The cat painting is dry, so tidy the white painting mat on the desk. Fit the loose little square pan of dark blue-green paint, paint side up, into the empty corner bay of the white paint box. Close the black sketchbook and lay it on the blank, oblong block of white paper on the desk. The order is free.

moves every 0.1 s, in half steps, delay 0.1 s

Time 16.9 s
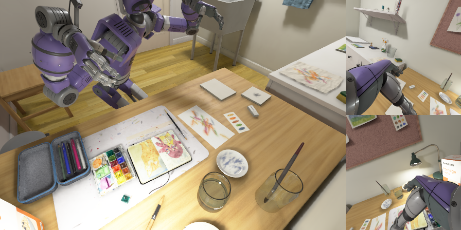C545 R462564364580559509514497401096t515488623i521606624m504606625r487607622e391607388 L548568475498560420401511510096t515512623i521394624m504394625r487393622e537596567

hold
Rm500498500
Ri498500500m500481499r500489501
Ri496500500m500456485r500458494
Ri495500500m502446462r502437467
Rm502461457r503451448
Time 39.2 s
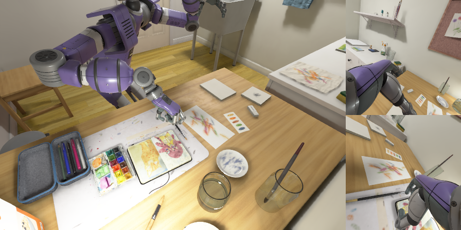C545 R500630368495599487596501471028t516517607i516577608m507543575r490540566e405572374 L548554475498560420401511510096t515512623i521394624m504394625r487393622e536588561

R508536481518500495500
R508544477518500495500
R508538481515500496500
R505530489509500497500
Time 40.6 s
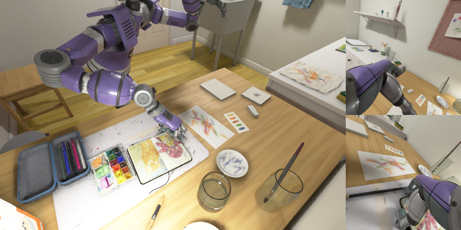C545 R503643364499600500596501471026t516518607i516575608m507543575r490540566e408572373 L548554475498560420401511510096t515512623i521394624m504394625r487393622e536588561

Rt500497500i501495500
Ri501495500
Ri500495500
Ri500495500
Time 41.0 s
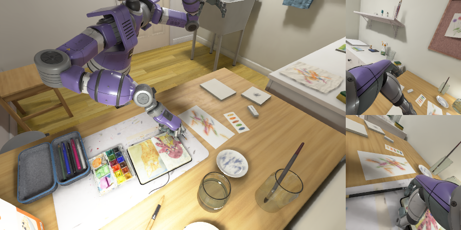C545 R502643364499600500596501471021t516519607i517568608m507543575r490540566e408572373 L548554475498560420401511510096t515512623i521394624m504394625r487393622e536588561

Ri501495500
Ri501495500
Ri501495500
Ri500495500
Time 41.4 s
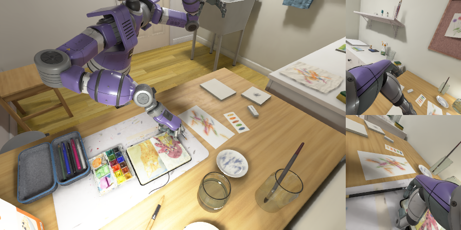C545 R502643364499600500596501471020t516518607i518562608m507543575r490540566e408572373 L548554475498560420401511510096t515512623i521394624m504394625r487393622e536588561

Ri500495500
Ri501495500
Ri501495500
Rt500502499i500499499m500500499r500500499
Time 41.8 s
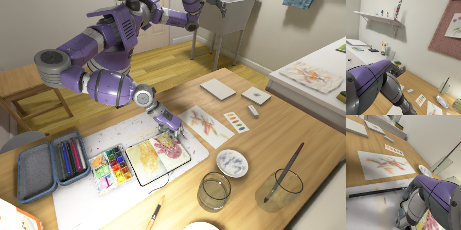C545 R502643364499600500596501471017t516518607i519556608m507543575r490540566e408572373 L548554475498560420401511510096t515512623i521394624m504394625r487393622e536588561

Rm500500498
Rt500504499i500500499r500500498
Rm500500498
hold
hold
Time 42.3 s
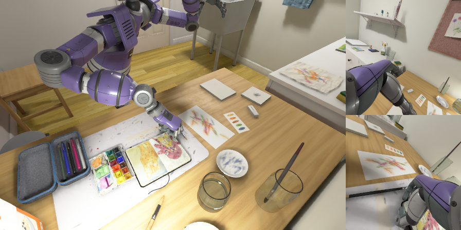C545 R502643364499600500596501471013t517522606i519555607m507543572r490540564e408572373 L548554475498560420401511510096t515512623i521394624m504394625r487393622e536588561

Ri500499500r500500499
hold
R500496500i500501500r500500501
Rt500499500r500500501
Rt500497500i500504500
Rt499492503i498515500m500500501r500500501
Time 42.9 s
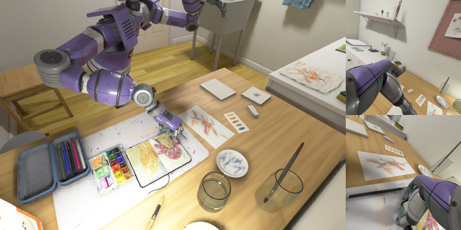C545 R502643364499600500596501471014t517521606i519557607m507543572r490540564e408572373 L548554475498560420401511510096t515512623i521394624m504394625r487393622e536588561

Rt498488511i497521500m500500502
R497500498t499491509r500500501
R492502494500498500500t499496504r500500501
R485510490502496501500t500495502
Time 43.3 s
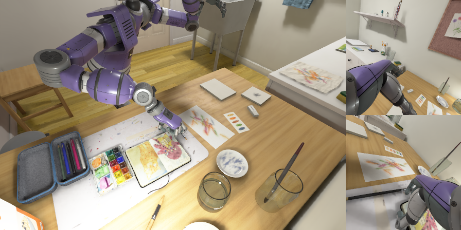C545 R503641364499600500596501471031t515514614i516576607m507543574r490540565e408572373 L548554475498560420401511510096t515512623i521394624m504394625r487393622e536588561

R483510489t499494501i500501500
R487510491500498500500t497493502
R492510494t497493502
hold
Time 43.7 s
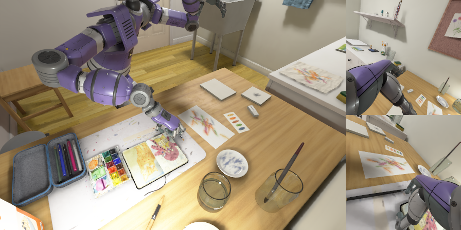C545 R501641363498600500596502473034t515511614i516578607m507543574r490540566e406572374 L548554475498560420401511510096t515512623i521394624m504394625r487393622e536588561

Rt498494501
Rt498495501
R496506499t501505493i500498500
R497496501t502507493
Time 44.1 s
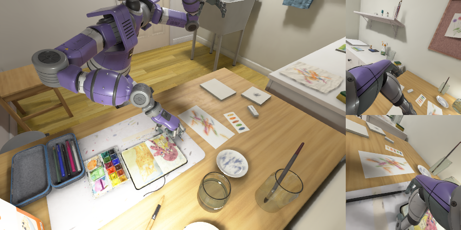C545 R500642363498600500596502473035t514510613i516577607m507543574r490540566e406572374 L548554475498560420401511510096t515512623i521394624m504394625r487393622e536588561

R502484501
R503476502t500501500i500499500
R502482501t500502500i500497499r500500499
Rt501501499i500500501r500500501
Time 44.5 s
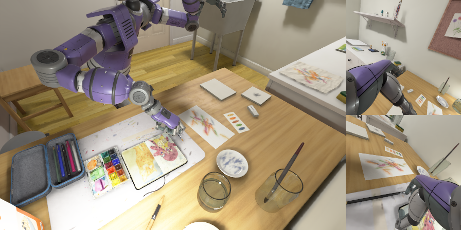C545 R501638363499600500596501473029t515516608i516576607m507543574r490540566e405572374 L548554475498560420401511510096t515512623i521394624m504394625r487393622e536588561

R500498500t500501499i500499500r500501500
Rt501505498i501497499m500500498r500500498
Rt500501500i500501500m500500501r500499500
R495500497500498500500r500500501
R482502491500494500500t500498500r500500501
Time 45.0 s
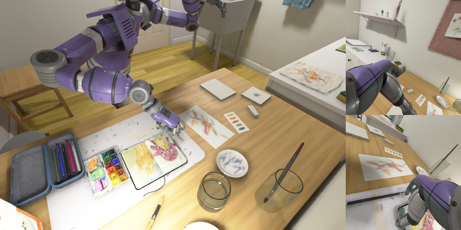C545 R501638363499600500596501473025t516519607i517574607m507543574r490540565e405572374 L548554475498560420401511510096t515512623i521394624m504394625r487393622e536588561

R477506487
R481510489
R489516495
R497518498
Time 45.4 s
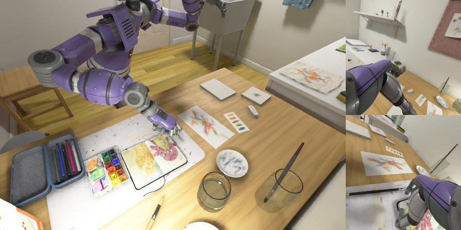C545 R497639361499600500597501476027t516518606i516576608m507543575r490540566e402573375 L548554475498560420401511510096t515512623i521394624m504394625r487393622e536588561

R500516500500498500500
R500514500
R500510500
hold
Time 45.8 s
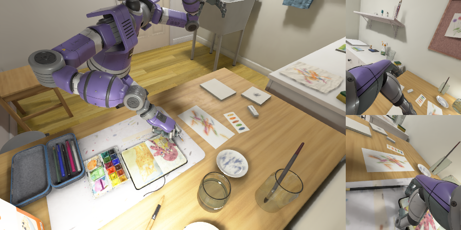C545 R497642361499600500597501477027t516518606i516576608m507543575r490540566e403573375 L548554475498560420401511510096t515512623i521394624m504394625r487393622e536588561

hold
hold
Rt500505500i500495500
hold
Ri501495500
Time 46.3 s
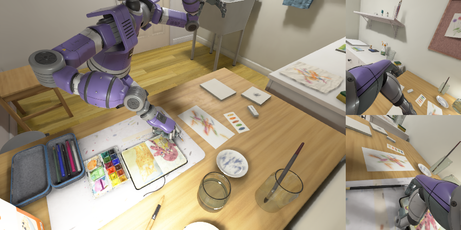C545 R497643361499600500597501477022t516521606i517572608m507543575r490540566e403573375 L548554475498560420401511510096t515512623i521394624m504394625r487393622e536588561

Rt500501500i500500499
Rt500498500i500499500m500500499r500500499
Ri500499500m500500498
Rt500499500i500498500r500500498
Rm500500498
Rt500501500i500499500
Rt501505500i501496500m500500502r500500502
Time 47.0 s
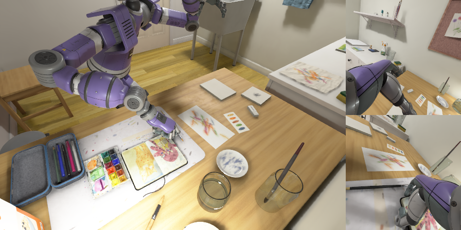C545 R497643361499600500597501477021t516521607i517569607m507543572r490540564e403573375 L548554475498560420401511510096t515512623i521394624m504394625r487393622e536588561

Rt501505500i501495500
Rt501504500i501495500
Rt500503500i500495500
Rt500503500i500495500
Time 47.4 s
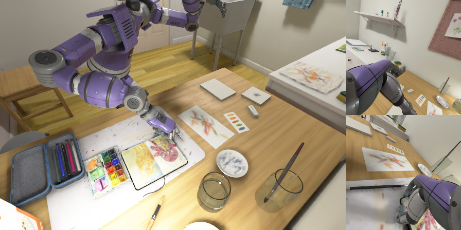C545 R497643361499600500597501477013t517526607i518564608m507543574r490540566e403573375 L548554475498560420401511510096t515512623i521394624m504394625r487393622e536588561

R500498500498500499500t500499500i500499500
R500492500493500496500m500500499r500500499
R500486500486502493500t500501499i500499499m500500498r500500498
R499482502475502490500
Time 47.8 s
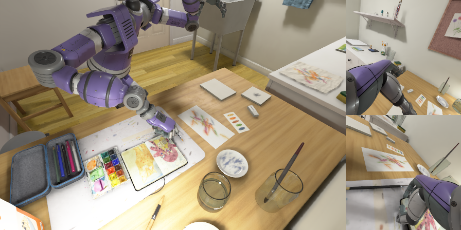C545 R497641360501600495597498476012t517526606i518562607m507543573r490540565e401574376 L548554475498560420401511510096t515512623i521394624m504394625r487393622e536588561

R497482501468504490500m500500498
R497480501462504492500t500504501i500496501m499500502r500500502
R497480501458508494500t500504501
R496480499458508494500t500504500i500496500m500500502
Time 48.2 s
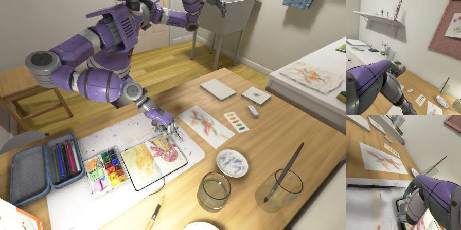C545 R496637360506595470596486475006t517530607i518559608m506543574r490540566e397576378 L548554475498560420401511510096t515512623i521394624m504394625r487393622e536588561

R497482498461510493500t500504500i501495500
R497488498475506495500t500504500i501495500
Rt500504500i500495500
R500500500497500501500t500503500i500496500
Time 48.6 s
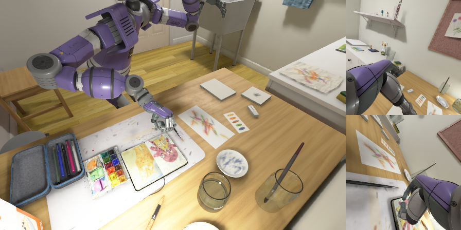C545 R496634359508588453594478474000t517535607i519553608m506543574r490540566e396578379 L548554475498560420401511510096t515512623i521394624m504394625r487393622e536588561

Rt500503500
Rt500503499
Rt500501499i499505499
R501504498511498502500t500495499i499510499
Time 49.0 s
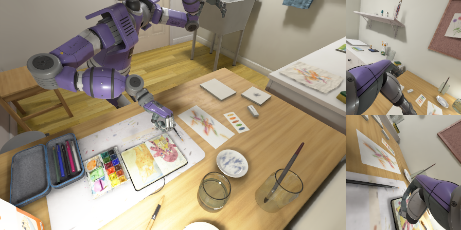C545 R496634359507588453594478474000t517538606i519552608m507543574r490540566e397578379 L548554475498560420401511510096t515512623i521394624m504394625r487393622e536588561

R502506497524496507500t500489501i498515500
R503508495533496508500t499484500i498516500
R505508496536496507500t498485501i498515500
R504510498536496507500
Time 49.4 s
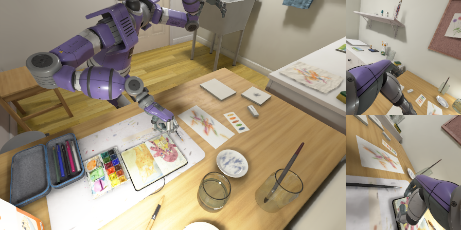C545 R496636359505595468595486473017t517525606i517569608m506543574r490540566e397577378 L548554475498560420401511510096t515512623i521394624m504394625r487393622e536588561

R502510497536496507500t499495500
R502510497535496509500
R505510496535496509500
R504506498524496504500t501500500
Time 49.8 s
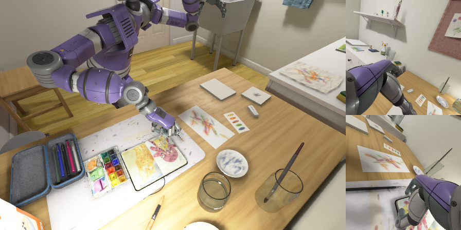C545 R497638359499600493597499474027t516518607i516576608m506543574r490540566e400574376 L548554475498560420401511510096t515512623i521394624m504394625r487393622e536588561

R501502498512498501500
R499500502
hold
hold
R499504502
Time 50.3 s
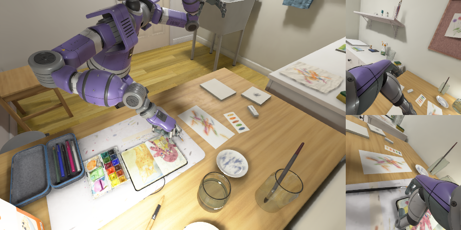C545 R497639359498600501597502476027t516518607i516576608m506543574r490540566e402574375 L548554475498560420401511510096t515512623i521394624m504394625r487393622e536588561

R498510503500502500500
R498516503
R501516503
R502516501
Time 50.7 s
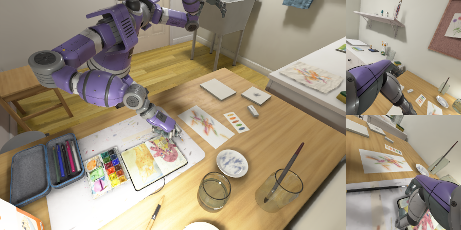C545 R497640360498600501597502475027t517518607i516576608m506543574r490540566e402574375 L548554475498560420401511510096t515512623i521394624m504394625r487393622e536588561

R500512500
R498510499
R500506500
hold
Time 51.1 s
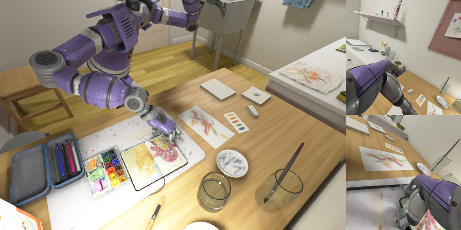C545 R497643360499600501597502475027t516518607i516576607m506543574r490540566e403574375 L548554475498560420401511510096t515512623i521394624m504394625r487393622e536588561

hold
R500504500
R498506499i500501501
hold
Rt499500500
Ri499502501
Rt499499500
Rt500503500i500498501
R500504500t501505500i500496501
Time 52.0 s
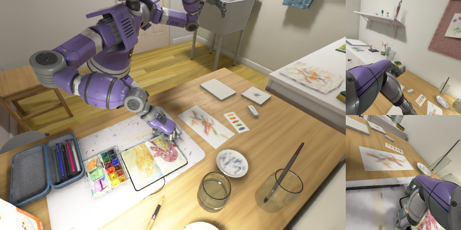C545 R497643360499600500597501475027t516518607i516576607m506543574r490540566e403574375 L548554475498560420401511510096t515512623i521394624m504394625r487393622e536588561

R500502500
R497502501i501496501
Ri500501501
hold
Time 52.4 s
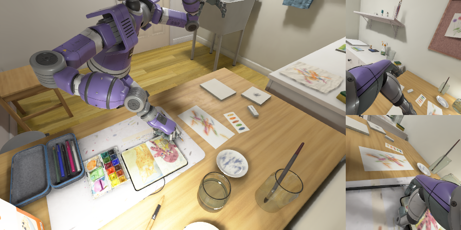C545 R497643360499600501597501475020t517522607i517572607m506543574r490540566e403574375 L548554475498560420401511510096t515512623i521394624m504394625r487393622e536588561

Rt500498499i500498500
Rt500498499m500500499r500500499
Rm500500498r500500498
Rm500500498
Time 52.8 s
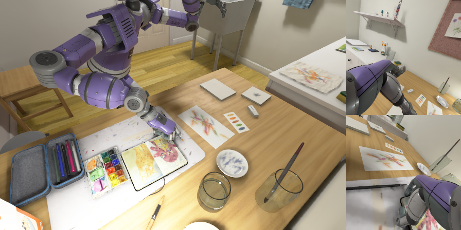C545 R497643360499600501597501475021t517521606i517570607m506543573r490540564e403574375 L548554475498560420401511510096t515512623i521394624m504394625r487393622e536588561

Rt500501500m500500498r500500498
R500500500i500499500
R500498500498500499500m500500499
R500496500497500498500m500500499
R500492500495500497500t500501500i500499500
R500490500491500496500
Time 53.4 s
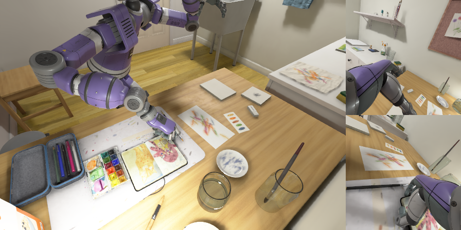C545 R497643360499600500597501475020t517522606i517570607m506543571r490540563e403574375 L548554475498560420401511510096t515512623i521394624m504394625r487393622e536588561

R500490500487500494500r500501499
R500490500484502494500i500498500
R500488500484502494500
R500490500488502497500t500501500
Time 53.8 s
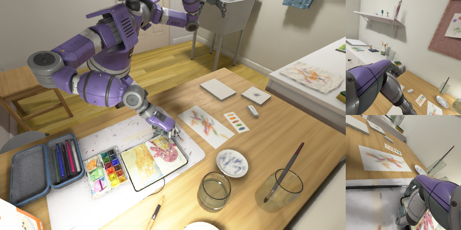C545 R497641359503600492597495475019t517522606i517569607m507543571r490541563e400575376 L548554475498560420401511510096t515512623i521394624m504394625r487393622e536588561

hold
Ri500499500
Rt500501499i500498500
hold
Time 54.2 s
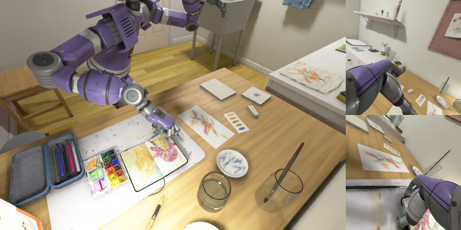C545 R497640359504599486596492474018t517523607i517568607m507543571r490541562e399575377 L548554475498560420401511510096t515512623i521394624m504394625r487393622e536588561

R499498502493500500500
R497494501484502499500
R497488501478504497500
R498486499473504497500t500501500
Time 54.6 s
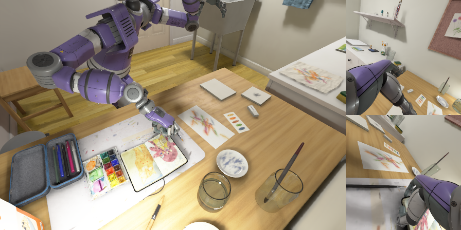C545 R496639359505597477596489474017t517523606i517567607m507543571r490541562e398576378 L548554475498560420401511510096t515512623i521394624m504394625r487393622e536588561

R498486499467506495500
R496484499463508494500t500501500
R496480499458512494500t500501500i500499500
R496480499457514495500
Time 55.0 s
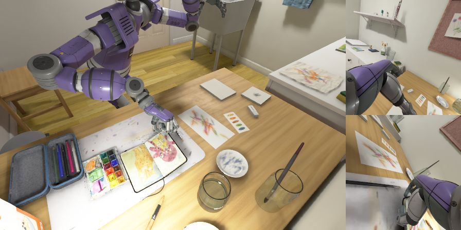C545 R496636358506590457594480473016t517524606i517567607m507543571r490541562e397578379 L548554475498560420401511510096t515512623i521394624m504394625r487393622e536588561

R496482499457514495500t500501500
R495482497459516497500t500501500i500499500r500499501
R493482496462518496500
R492478494463518494500i500499500
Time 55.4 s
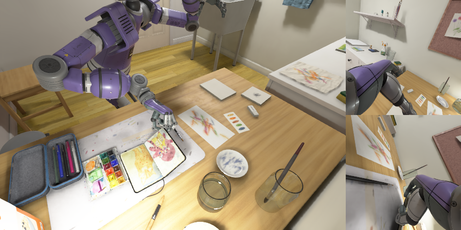C545 R495631357502573432590469470014t518525606i517566607m507543571r490541563e401578376 L548554475498560420401511510096t515512623i521394624m504394625r487393622e536588561

R487476494468516493500t500501500
R484476492478514493500i500499500
R481476489487512491500
R477476487492510490500t499501500i500499500
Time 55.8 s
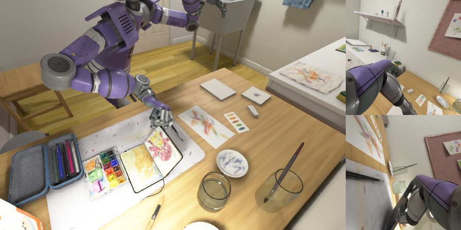C545 R492626355498559419585458467013t518526606i518565607m507543571r490540563e409575373 L548554475498560420401511510096t515512623i521394624m504394625r487393622e536588561

R474476485496508492500
R472478484497506493500t500501500i500499500
R471480483498504496500t500501500
R469482482499502497500i500499500
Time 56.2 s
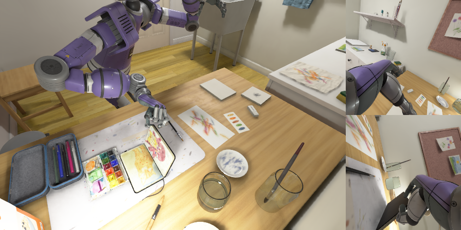C545 R487621352497557418580452464012t517527606i518564607m507543571r490540563e402579376 L548554475498560420401511510096t515512623i521394624m504394625r487393622e536588561

R466486479t500501500i500499500
R467490480
R477494487t500501500i500499500
Ri500499500
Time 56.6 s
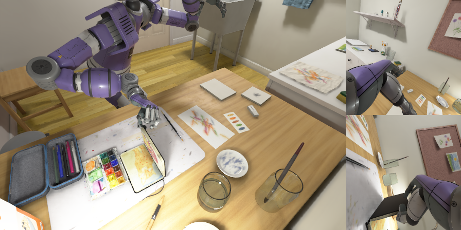C545 R480618348497557418580452464010t517528606i518563607m507543571r490540563e390583384 L548554475498560420401511510096t515512623i521394624m504394625r487393622e536588561

Rt500501500i500499500
Rt500504500i500496501m500500504r500500503
Rt500505500i500496501
Rt500505500i500495500
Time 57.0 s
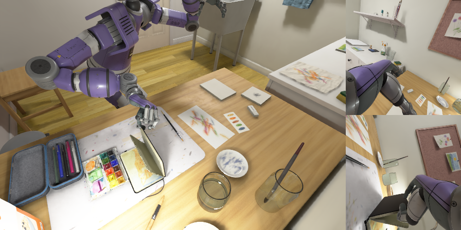C545 R480618348497557418580452464005t517532607i518560608m507543574r490540566e389583385 L548554475498560420401511510096t515512623i521394624m504394625r487393622e536588561

Ri501494500
Rt500502500i501494500
Rt500502500i501495500
Rt500503500
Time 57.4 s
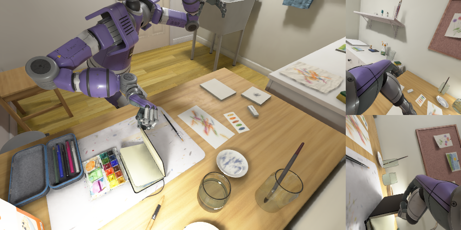C545 R480618348497557418580452464000t517535607i519553608m507543574r490540566e389583385 L548554475498560420401511510096t515512623i521394624m504394625r487393622e536588561

Rt500503500i500498499
Rt500504500
Rt500505500
R495498497t500505500
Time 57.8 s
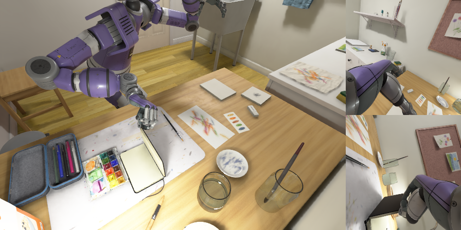C545 R480618348497557418580452464000t517539607i519552608m507543574r490540566e389583385 L548554475498560420401511510096t515512623i521394624m504394625r487393622e536588561

R483498489502498501500t500501499i500498499m500500499r500500499
R474500485504496501500m500500498r500500498
R469502482507494500500m500500498
R471504483508492498500m500500498r500500498
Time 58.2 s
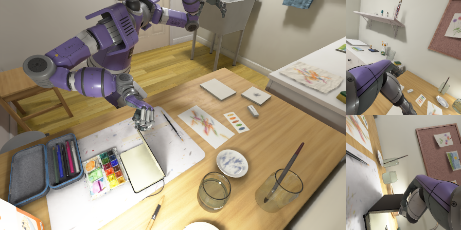C545 R475618345499559419581453464000t517539607i519551608m507543573r490540565e382584391 L548554475498560420401511510096t515512623i521394624m504394625r487393622e536588561

R472504484509492501500
R477504487509494501500
R487502494504496501500
R495500497
